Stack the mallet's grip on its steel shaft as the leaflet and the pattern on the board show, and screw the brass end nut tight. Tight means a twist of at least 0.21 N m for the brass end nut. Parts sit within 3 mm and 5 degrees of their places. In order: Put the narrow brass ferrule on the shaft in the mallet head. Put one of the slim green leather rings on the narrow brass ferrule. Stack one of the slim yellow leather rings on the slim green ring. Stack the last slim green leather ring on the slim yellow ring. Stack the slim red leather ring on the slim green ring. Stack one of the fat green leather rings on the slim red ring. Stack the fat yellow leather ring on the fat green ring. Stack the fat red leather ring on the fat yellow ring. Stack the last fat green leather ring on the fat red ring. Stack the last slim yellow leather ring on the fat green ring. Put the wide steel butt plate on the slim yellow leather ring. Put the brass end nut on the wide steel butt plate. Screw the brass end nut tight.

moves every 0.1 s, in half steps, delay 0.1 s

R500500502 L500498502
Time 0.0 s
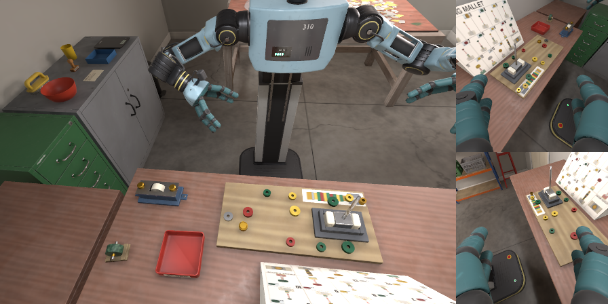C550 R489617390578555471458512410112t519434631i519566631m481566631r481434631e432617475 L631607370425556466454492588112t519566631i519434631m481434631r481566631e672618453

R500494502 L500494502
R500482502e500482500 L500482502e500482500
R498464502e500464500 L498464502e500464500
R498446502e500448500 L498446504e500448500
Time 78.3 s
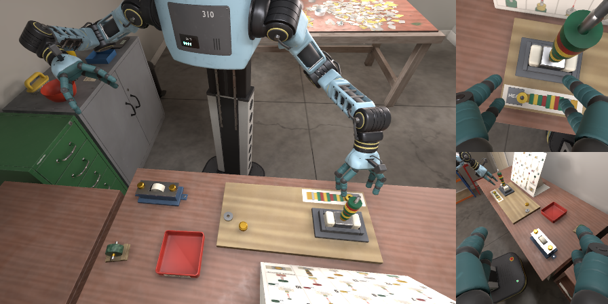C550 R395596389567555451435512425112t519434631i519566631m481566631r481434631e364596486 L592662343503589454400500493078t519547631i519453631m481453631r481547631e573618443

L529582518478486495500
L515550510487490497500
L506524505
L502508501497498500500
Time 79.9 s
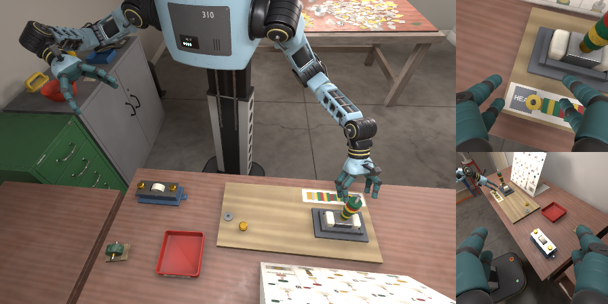C550 R395596389567555451435512425112t519434631i519566631m481566631r481434631e364596486 L596674345508584446401500486076t519546631i519454631m481454631r481547631e567621447

L496536502t500488500i500512500m500512500r500489500
L499528502t500488500i500512500m500512500r500488500
L499520502t500488500i500512500m500512500r500488500
Lt500488500i500512500m500512500r500488500
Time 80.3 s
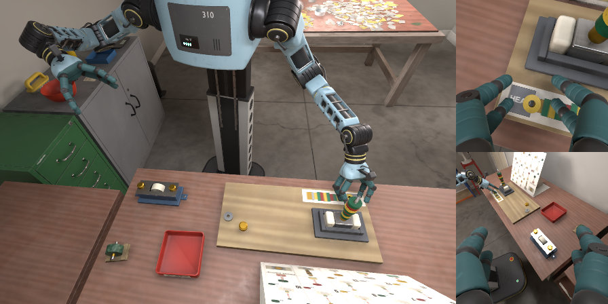C550 R395596389567555451435512425112t519434631i519566631m481566631r481434631e364596486 L595680345508584446401500486046t519531631i519468631m481468631r481534632e566622446

L500506503t500495500i500510500m500511500r500487500
Lt500495500i500505500m500505500
Lt500497500i500504500m500505500r500493499
Lt500499500i500501500m500501500
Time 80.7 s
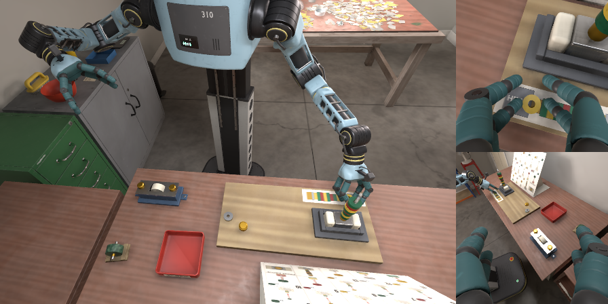C550 R395596389567555450435512425112t519434631i519566631m481566631r481434631e364596486 L595680345507584446401500486024t519521631i519480631m481480631r481525632e566622446

L506506502t500497499i500506499m500507499r500492498
L504498501t500495498i500509497m500509497r500488497
L503486503
L500456500498504499500t500496499i500506498m500508497
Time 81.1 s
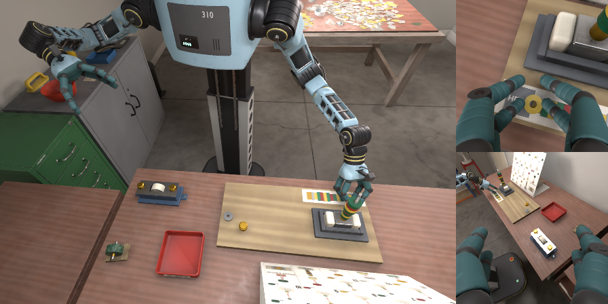C550 R395596389567555451435512425112t519434631i519566631m481566631r481434631e364596486 L595681345507584446401500486015t519517630i519485630m481483631r481521631e566622446

L496424499498510499500t500503501i500494502m500499500r500497500e517484511
L488394496500516500500r500496500e526478509
L482376491500520500500
L474368481500522500500t500501501i500497501r500496500
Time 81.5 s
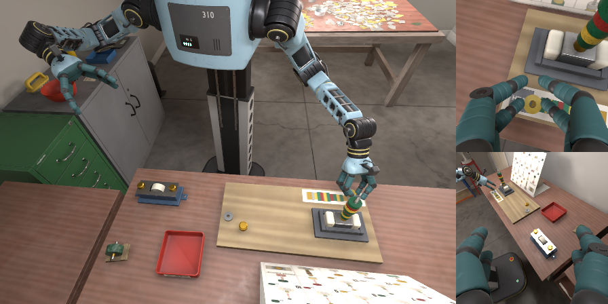C550 R395596389567555451435512425112t519434631i519566631m481566631r481434631e364596486 L594667345505584445400500492016t519517630i519484630m481481631r481520631e570618448

L466368475500522500500m500502500r500496499
L459372464500522500500r500496499e547476461
L453378454502522501500m500503500r500496499e547480443
L448392434500518500500r500496499
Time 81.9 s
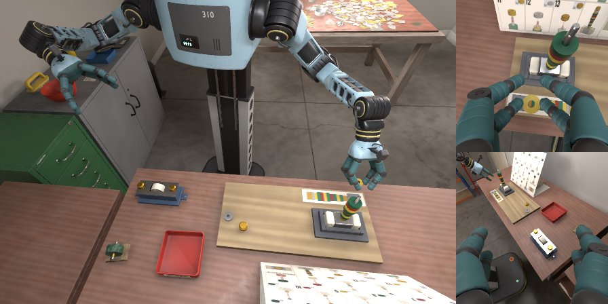C550 R395596389567555451435512425112t519434631i519566631m481566631r481434631e364596486 L589648341499584445400501503018t519517631i519483631m481480631r481518632e576615445

L447412419500512500500m500504500
L458446415m500505499r500496499
L472476423
L485494452m500505499
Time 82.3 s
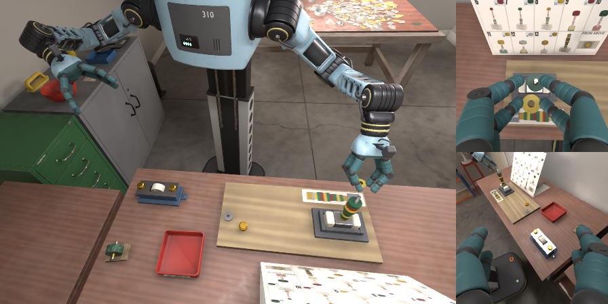C550 R395596389567555450435512425112t519434631i519566631m481566631r481434631e364596486 L580632328495584446401501511018t519517631i519483631m481480632r481518631e584611431

L493500477499500502500m500506498
L498500496
Lm500506498r500495498
Lm500506498
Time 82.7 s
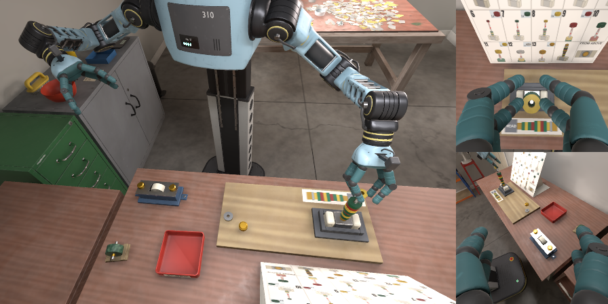C550 R395596389567555451435512425112t519434631i519566631m481566631r481434631e364596486 L578632322494584446401501511018t519517631i519483631m481481632r481518632e585609424

Lm500506498
Lm500507498
hold
Lr500494498
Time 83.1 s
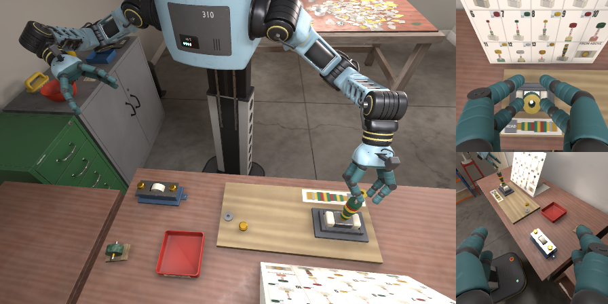C550 R395596389567555451435512425112t519434631i519566631m481566631r481434631e364596486 L578632322494584446401501511018t519517631i519483631m481481632r481519631e585609424

L499498504
Lm500507497
Lr500493498
L500500503
Lm500507498
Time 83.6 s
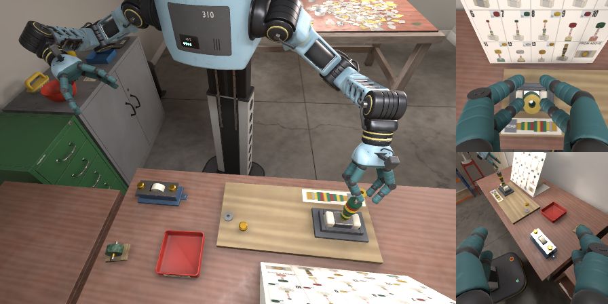C550 R395596389567555451435512425112t519434631i519566631m481566631r481434631e364596486 L578632322494584446401501511018t519517631i519483631m481482631r481519631e585610425

hold
L502502501r500492498
L503506500m500508498
L503512500499500502500
L502518501
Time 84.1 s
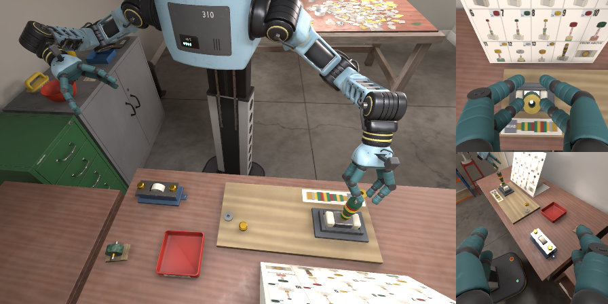C550 R395596389567555451435512425112t519434631i519566631m481566631r481434631e364596486 L578633322494584446401500511018t519517631i519483631m481482631r481519631e585610425

L500522503
L500524503r500491497
L500524503
L500526503
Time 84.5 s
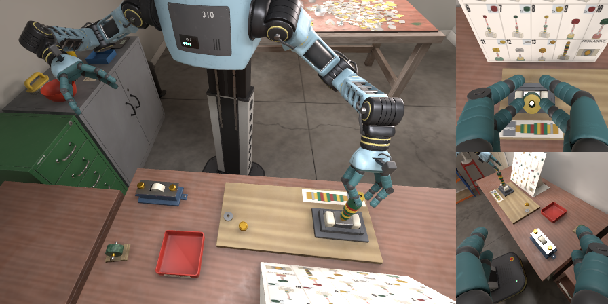C550 R395596389567555451435512425112t519434631i519566631m481566631r481434631e364596486 L578636322494584445401500511018t519517631i519483631m481482631r481519631e584610426

L500526503m500509497
L502522501r500491497
L500514503
L500506503
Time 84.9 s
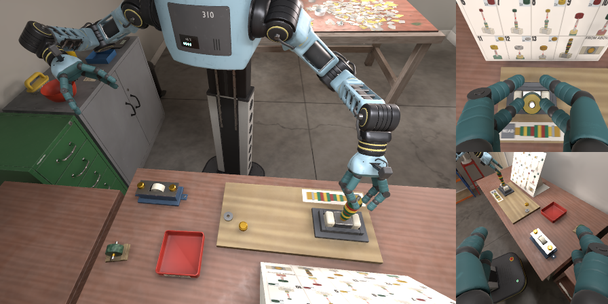C550 R395596389567555451435512425112t519434631i519566631m481566631r481434631e364596486 L579641322494584446401500511018t519517631i519483631m481482631r481518631e584611426

Lr500490497
hold
Lm500510497
hold
Lt500501500m500501500r500499500
Lt500507502i500493502m500494502r500506502
Lt500519503i500477504m500479504r500521504
Lt500533504i500467503m500466503r500534503
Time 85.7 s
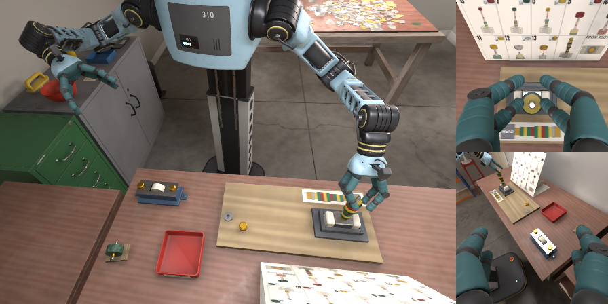C550 R395596389567555451435512425112t519434631i519566631m481566631r481434631e364596486 L578641322494584445401500511021t519519632i519482631m481480632r481520632e583611427

Lt500534501i500459499m500463500r500537500
Lt500526497i500469496m500470496r500530496
Lt500518495m500481495r500519495
Lm500490497
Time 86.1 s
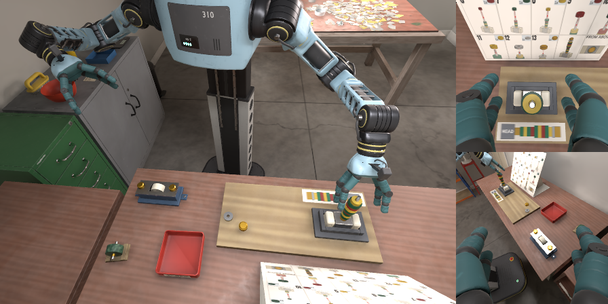C550 R395596389567555451435512425112t519434631i519566631m481566631r481434631e364596486 L578641322494584445401500511097t519556634i519442634m481444634r481556634e583611427

hold
L499496504502500501500t500496500i500505500m500505500r500495500
L490480512506498499500t500488500i500512500m500512500r500488500
L473464524511492499500t500488500r500488500
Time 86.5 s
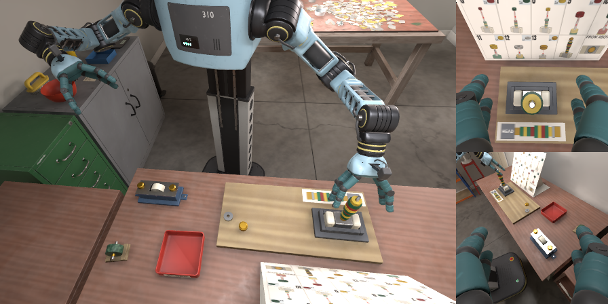C550 R395596389567555451435512425112t519434631i519566631m481566631r481434631e364596486 L578641322494584446401500511112t519565631i519436631m481435631r481565631e583611427

L438464532520486498500t500489499i500511499m500510499r500489499e506494479
L403476534524482499500t500489500i500511500m500510500r500489500e503496461
L378496530528480500500t500488493i500511496m500511497r500489495e501496442
L369512525528480500500t500487488i500512490m500511492r500488489e497496428
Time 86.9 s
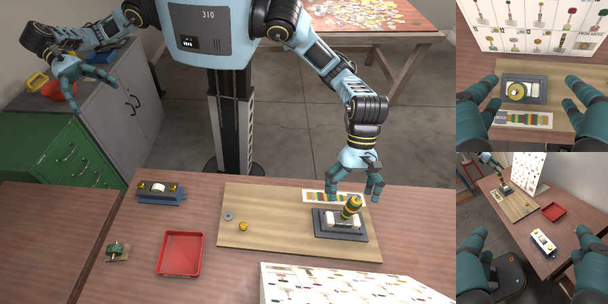C550 R395596389567555451435512425112t519434631i519566631m481566631r481434631e364596486 L570636326498588453400500505083t519549631i519450631m481449631r481550631e584610424

L368526519530480501500t500484483i500515485m500513486r500484484
L368532517529480503500t500487486i500515484m500516483r500485484e490484404
L371540514529480503500t500490490i500512487m500513486r500488488e485478398
L373546513527480504500t500493494i500509491m500510490r500491492e470484401
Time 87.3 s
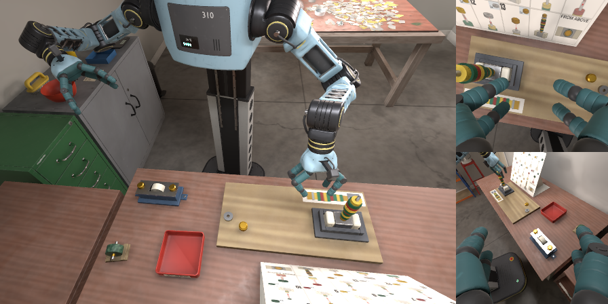C550 R395596389567555451435512425112t519434631i519566631m481566631r481434631e364596486 L547640330502595469400500492047t519530615i519467619m481465620r481533618e583610410

L373550513528478507500t500498498i500506495m500507494r500497497e452498407
L375554512528478507500t500497499i500502498m500502498r500498498e433512417
L373558510529478508500i500502498m500503498r500498498e422520424
L374562509526480509500t500496498i500505498m500505498r500495498e408530438
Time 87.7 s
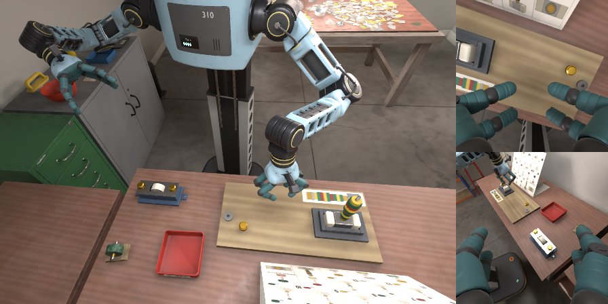C550 R395596389567555451435512425112t519434631i519566631m481566631r481434631e364596486 L523650333504599488403501478032t519524610i519475610m481475610r481525610e572610391

L376568507519484508500t500500499i500501499m500502499r500498499e409528450
L381572507513490506500e412524462
L390580506
L400586506
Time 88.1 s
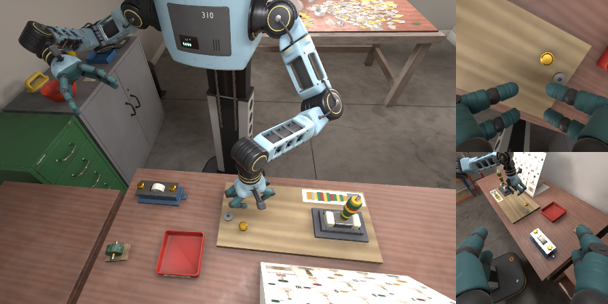C550 R395596389567555451435512425112t519434631i519566631m481566631r481434631e364596486 L504661334501600500405501470029t519523609i519477609m481478609r481522609e561613385

L425584504
L451574504
L475548503
hold
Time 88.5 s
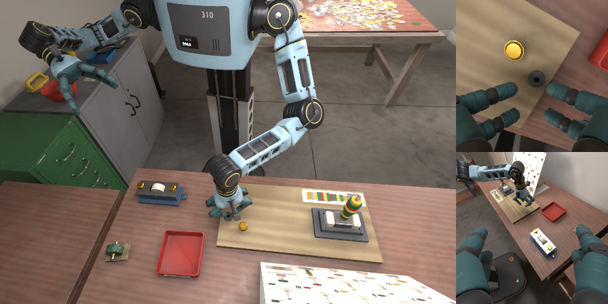C550 R395596389567555451435512425112t519434631i519566631m481566631r481434631e364596486 L490675334501600501405501469030t519523609i519477609m481477609r481523609e548617383

hold
hold
hold
hold
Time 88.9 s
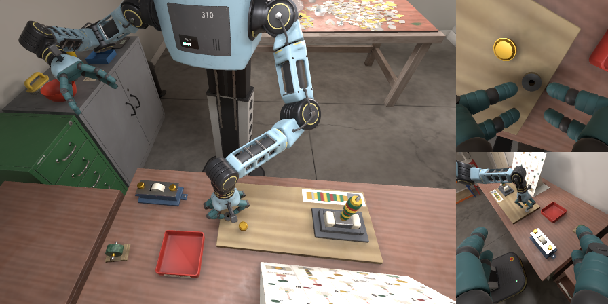C550 R395596389567555451435512425112t519434631i519566631m481566631r481434631e364596486 L488678334500600501405500469030t519523609i519477609m481477609r481523609e547618383

hold
L503500500
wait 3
L503520500
L503542500499498502500
L504554501
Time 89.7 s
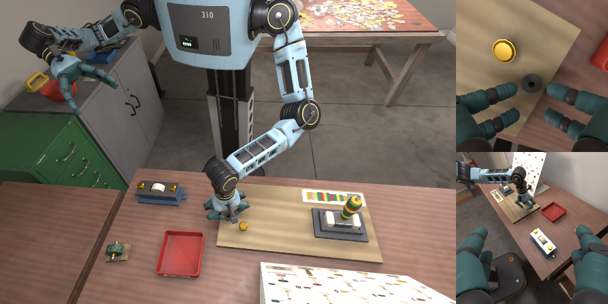C550 R395596389567555451435512425112t519434631i519566631m481566631r481434631e364596486 L489680334500600501405500469030t519523609i519477609m481477609r481523609e547618383

L504550501
L502538501
L502526501
L502514501
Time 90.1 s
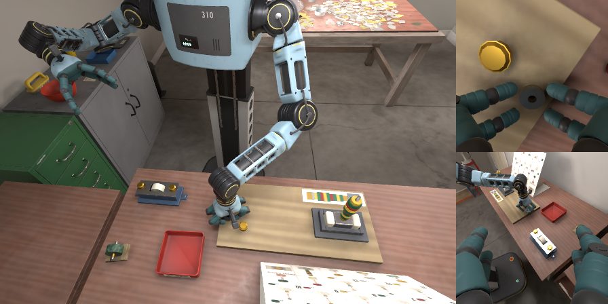C550 R395596389567555451435512425112t519434631i519566631m481566631r481434631e364596486 L489688334500600500405500468030t519523609i519477609m481477609r481523609e545619384

L502506501
hold
Li500500501
Lm500499501
Lt500500501r500501501
Lt500495501i500504501m500504501r500495501
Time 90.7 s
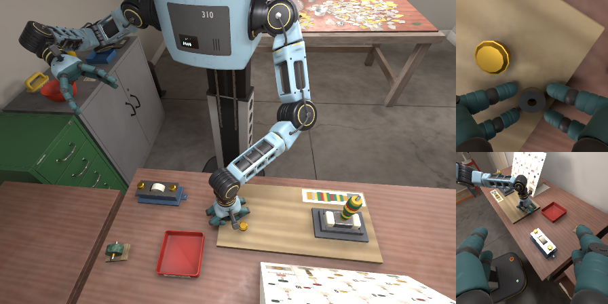C550 R395596389567555451435512425112t519434631i519566631m481566631r481434631e364596486 L489689334500600500405500468030t519523609i519477609m481477609r481523609e545619384

hold
Lt500495500i500505500m500505500r500495500
Lt500495500i500505500m500505500r500495500
Lt500495500i500505500m500505500r500495500
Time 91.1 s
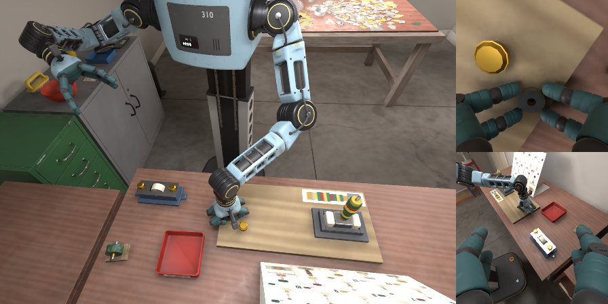C550 R395596389567555451435512425112t519434631i519566631m481566631r481434631e364596486 L489689334499600500405499468021t519518609i519481609m481481609r481518609e545619384

Lt500495500i500505500m500505500r500495500
Lt500495500i500505500m500505500r500495500
Lt500495500i500504500m500504500r500495500
Lt500495500i500504500m500504500r500495500
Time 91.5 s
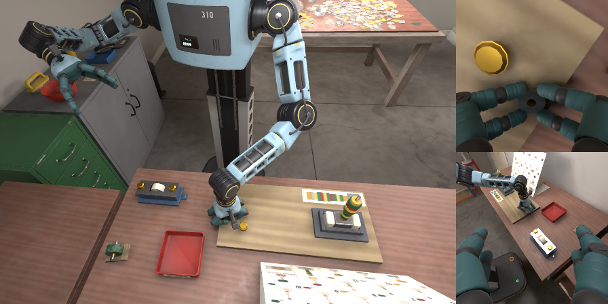C550 R395596389567555451435512425112t519434631i519566631m481566631r481434631e364596486 L489689334499600500405499468009t519512609i519487608m481487609r481512609e545619384

Lt500495500i500504500m500504500r500495500
Lt500495500i500504500m500505500r500495500
Lt500495500i500505500r500495500
Li500505500m500505500r500495500
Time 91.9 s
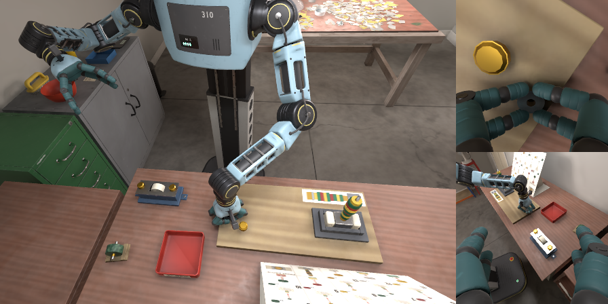C550 R395596389567555451435512425112t519434631i519566631m481566631r481434631e364596486 L489689334499600500405499468002t519508609i519489609m481489609r481509609e545619384

Li500505500m500505500
Li500506499m500504499
Li500503498m500503498r500497498
Lt500495496i500505495m500506495r500494495
Lt500494495i500508493m500508493r500491493
Lt500494495m500509493
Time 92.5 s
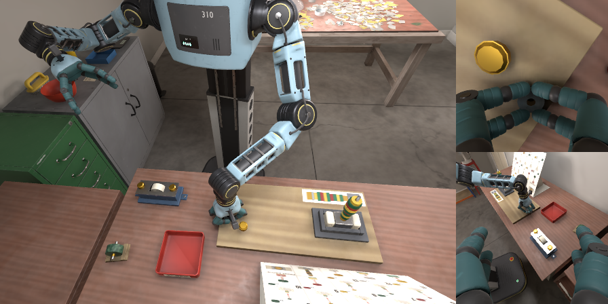C550 R395596389567555451435512425112t519434631i519566631m481566631r481434631e364596486 L489689334499600500405499468000t519507610i519490610m481490610r481508610e545619384

Lm500509494
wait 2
L503500503
L503492503
L512474502
L527446499
L551424498e551484500
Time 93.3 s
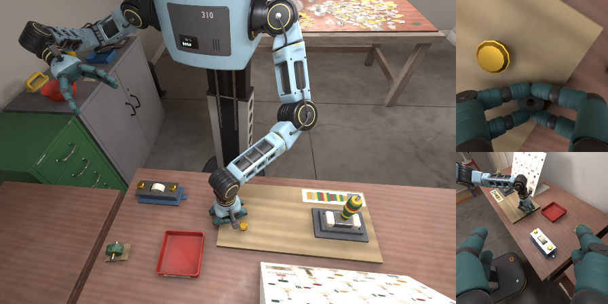C550 R395596389567555451435512425112t519434631i519566631m481566631r481434631e364596486 L489688334500600500405500468000t519506609i519491609m481490609r481507609e546619384

L573414495e567478503
L593410493e577472506
L603412491
L610414491
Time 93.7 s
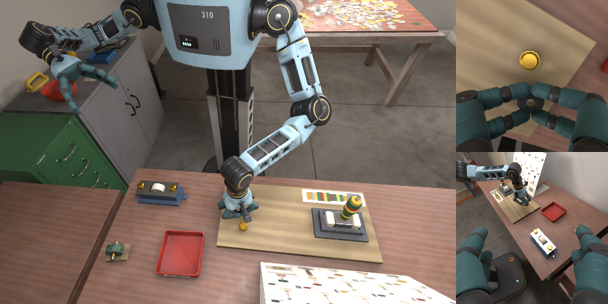C550 R395596389567555451435512425112t519434631i519566631m481566631r481434631e364596486 L499674333499600499405499468000t519506609i519491609m481490609r481507609e557615385

L616414491
L616418491
L616422491
L613426491
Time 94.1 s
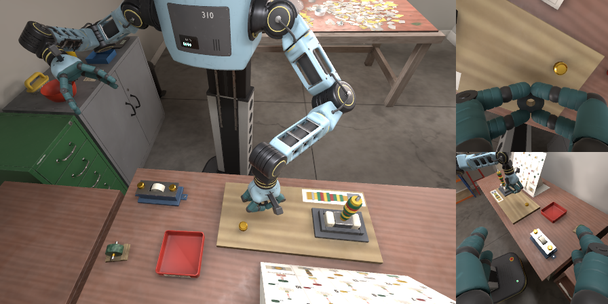C550 R395596389567555451435512425112t519434631i519566631m481566631r481434631e364596486 L518659331499600499405499468000t519506609i519491609m481490609r481507609e572607387

L616426491e565436522
L618426490e561432526
L624428490
L627432490
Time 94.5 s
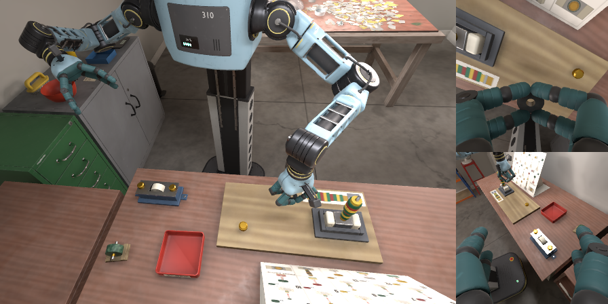C550 R395596389567555451435512425112t519434631i519566631m481566631r481434631e364596486 L538647329499600500405499468000t519506609i519491609m481490609r481507609e584596391

L626436491
L626440491e540414527
L624444490e525450526
L614456492e514488524
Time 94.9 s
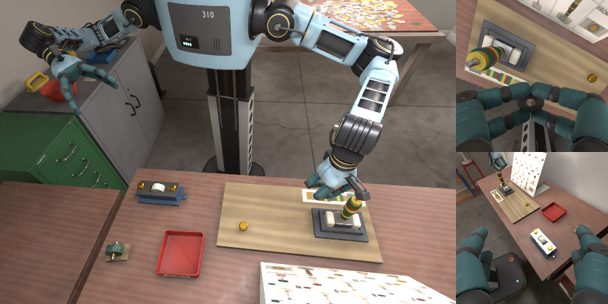C550 R395596389567555451435512425112t519434631i519566631m481566631r481434631e364596486 L562635327499600500405499468000t519506609i519491609m481490609r481507609e594578398

L599474495
L574488498
L543496501
hold
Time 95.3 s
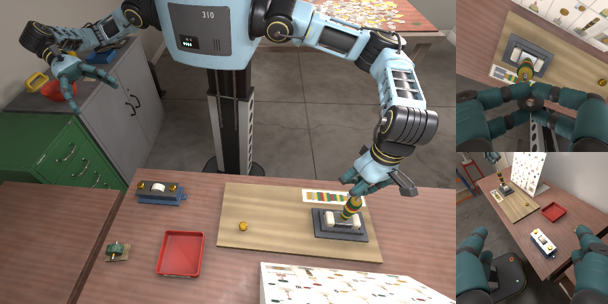C550 R395596389567555451435512425112t519434631i519566631m481566631r481434631e364596486 L577631325498600500405498468000t519506609i519491609m481490609r481507609e595579400

hold
L499500504500500497500
hold
hold
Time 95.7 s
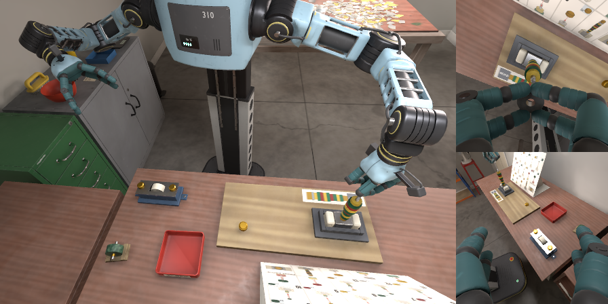C550 R395596389567555451435512425112t519434631i519566631m481566631r481434631e364596486 L579631325499600500405499468000t519506609i519491609m481490609r481507609e595580400

L497518500
L494538501
L496550502
L497550503
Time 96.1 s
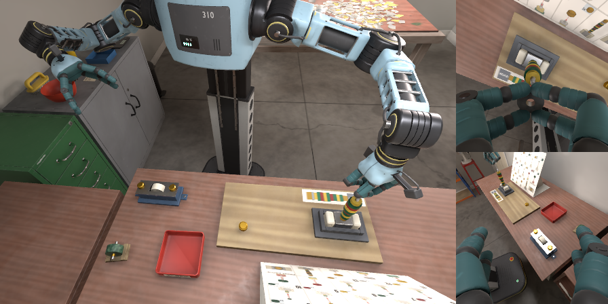C550 R395596389567555451435512425112t519434631i519566631m481566631r481434631e364596486 L579634325500600500405500468000t519506609i519491609m481490609r481507609e595580400

L499538502
L499524502
L500518503
L500518503
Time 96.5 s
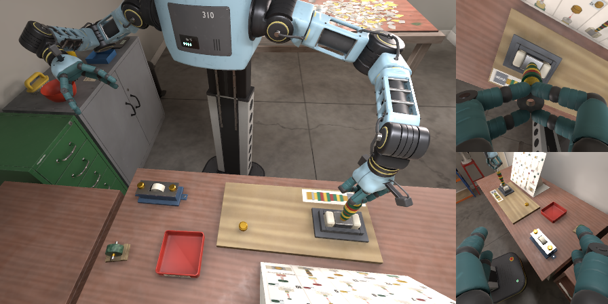C550 R395596389567555451435512425112t519434631i519566631m481566631r481434631e364596486 L579641325500600500405500468000t519506609i519491609m481490609r481507609e595581400

L500520503
L500522503
L500520503
L500516503
